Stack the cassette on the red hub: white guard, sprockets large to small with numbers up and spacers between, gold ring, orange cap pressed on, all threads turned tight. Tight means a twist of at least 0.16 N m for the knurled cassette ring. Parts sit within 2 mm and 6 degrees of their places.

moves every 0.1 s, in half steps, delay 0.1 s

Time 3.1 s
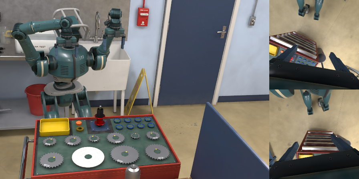C526 R409673687500600500588500548110e338640697 L479657701499600499587501549110e475637767

hold
R500496500 L500496500
R500486500e500486500 L500486500e500486500
R500472500e500470500 L500472500e502468501
R500458500e500458500 L500458500e500458500
R500448500e502456501 L500448500e492456494
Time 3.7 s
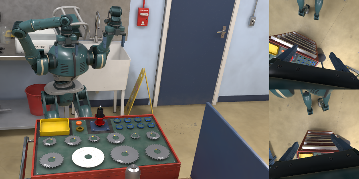C526 R409667687500600500588500548110e338635697 L479651701499600499587501549110e475632767

R500448500e503456502 L500448500e489456495
R500454500e500458500 L500454500e496456499
R500456500e500458500 L500456500e493456500
R500458500e500458500 L500458500e497456501
R500460500e500458500 L500460500e504458501
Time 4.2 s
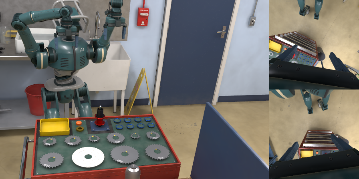C526 R409654687500600500588500548110e338623697 L479638701499600499587501549110e473620766

R500460500e498458499 L500460500e504458501
R500458500e500458500 L500458500e498456499
R500460500e500458500 L498458499e500458500
R500460500e500458500 L500460500e509460501
R500468500e497458498 L502470501e513460506
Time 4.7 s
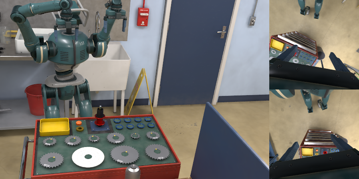C526 R409644687500600500588500548110e338612697 L479627701499600499587501549110e474609766

R500482500e497472498 L500484500e510472507
L500494500e503488502
R500500500
hold
L500498500
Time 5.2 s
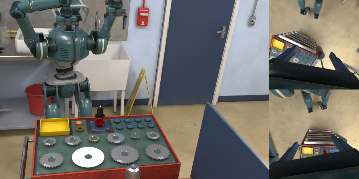C526 R409641687500600500588500548110e338609697 L479625701499600499587501549110e475606767

hold
B503500499
B511498497
B523497495
B536495492
B547493489
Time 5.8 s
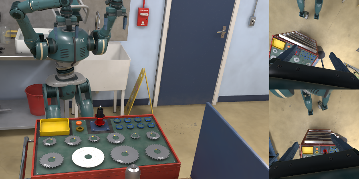C526 R410641682500600500588500547110e340608690 L480625695499600499588501548110e478606758

B556491486
B560491485
B563491485
B564490485
B564490484
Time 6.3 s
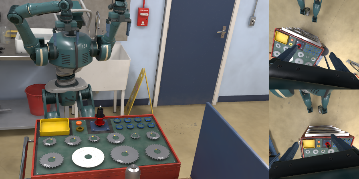C526 R416641651500600500591500542110e346608662 L487625661499600499590501544110e488606723

B559491485
B553492487
B544494490
B534495492
B522497494
